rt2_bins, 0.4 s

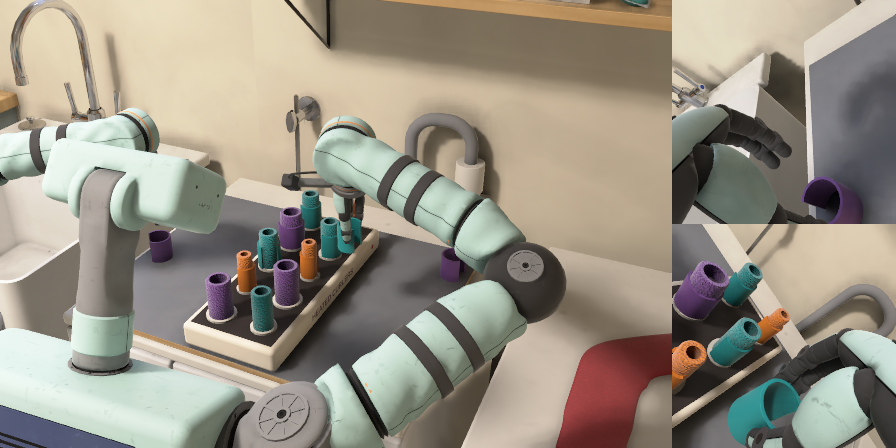R 556 -138 1009, 1 0 -100, 98 17 1, 32, tips 13 17 104, 18 62 105, 4 61 105. L 575 218 966, 0 0 -100, -90 -43 0, 55, tips 13 -6 105, 17 -73 105, 3 -73 105. Base. Camera -369 -474 1591, 81 31 -50, 36 -93 -1

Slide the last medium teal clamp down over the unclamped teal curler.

0 87 151 129 127 128 188 200 128 128 128 128 129 128 128 129 128 132 138 102 129 127 141 82 128 128 128 128 128 128 128 128 128 128 128 128
